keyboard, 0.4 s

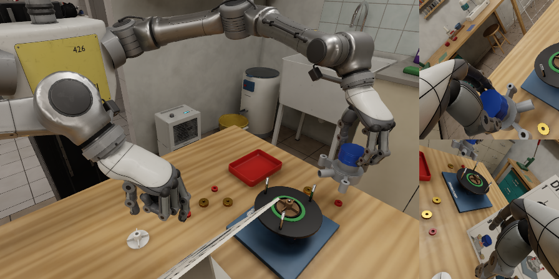R -90 345 308, -1 100 0, 98 1 -22, 49, tips 11 5 134, 16 94 135, 7 47 80, -11 44 71. L 334 325 463, 0 100 0, -34 0 94, 47, tips 13 -16 134, 27 -79 136, 7 -80 136, -11 -47 60. Base. Camera 477, 0 53 85, 100 0 0

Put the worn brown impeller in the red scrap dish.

R> d97 w38 q3 x23 thumb 2 12 0 index 0 -14 0 L> w1 x15 thumb 0 0 -1
